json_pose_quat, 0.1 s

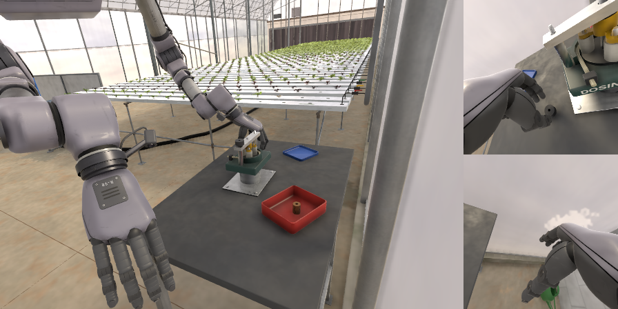R 623 -6 134, 0 0 -100, 100 0 0, 96, tips 15 -12 123, 26 105 124, 5 106 125, -16 106 122, -40 102 103. L 262 474 50, 0 0 -100, -67 -74 0, 35, tips 15 -22 124, 23 -71 125, 5 -72 125, -11 -40 66, -27 -37 60. Camera 928 -34 412, -77 48 -41, 56 83 -8
{"right": {"position": [0.623, -0.006, 0.134], "rotation": [0.000, 0.707, 0.707, 0.000], "gripper": 0.096, "thumb": [0.015, -0.012, 0.123], "index": [0.026, 0.105, 0.124], "middle": [0.005, 0.106, 0.125], "ring": [-0.016, 0.106, 0.122], "little": [-0.040, 0.102, 0.103]}, "left": {"position": [0.262, 0.474, 0.050], "rotation": [0.000, -0.933, 0.360, 0.002], "gripper": 0.035, "thumb": [0.015, -0.022, 0.124], "index": [0.023, -0.071, 0.125], "middle": [0.005, -0.072, 0.125], "ring": [-0.011, -0.040, 0.066], "little": [-0.027, -0.037, 0.060]}}

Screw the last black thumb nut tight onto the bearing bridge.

{"left": {"position": [0.262, 0.473, 0.035], "ring": [-0.012, -0.041, 0.065], "little": [-0.027, -0.037, 0.059]}}
